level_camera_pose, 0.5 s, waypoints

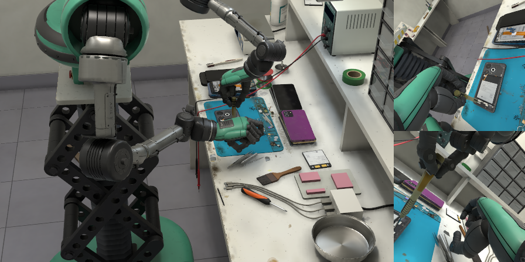R 150 1073 1443, 61 79 8, 78 -62 11, 16, tips 17 25 106, 17 68 107, 6 44 74, -10 41 66, -21 39 60. L 99 998 1542, -3 100 -5, 86 0 -51, 4, tips 15 -38 124, 24 -57 125, 6 -58 124, -10 -43 56, -22 -42 51. Base. Camera 1888, -1 58 81, 100 1 0
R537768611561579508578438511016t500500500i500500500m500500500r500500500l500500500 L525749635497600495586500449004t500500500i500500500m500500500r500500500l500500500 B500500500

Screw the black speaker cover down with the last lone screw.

Rt500500501 L525749635498600495593500463000t501488496i499508497m500506497l501501501
